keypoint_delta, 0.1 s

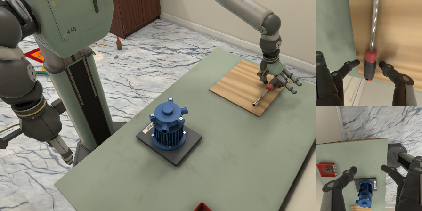R -268 484 316, 0 100 -1, -75 1 66, 58, tips 0 -39 145, 23 100 131, 0 37 146, -23 99 132. L 482 726 799, 34 94 4, -69 21 70, 46, tips 0 33 145, 23 -103 129, 0 -31 147, -23 -103 129. Base. Camera 761, -4 73 68, 100 5 0

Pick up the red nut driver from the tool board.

R501500500503500497496500503t500500500i500503497m500500500r500505495 L500501500504500496497502503t500497500i500500500m500503500r500500500 B500500500
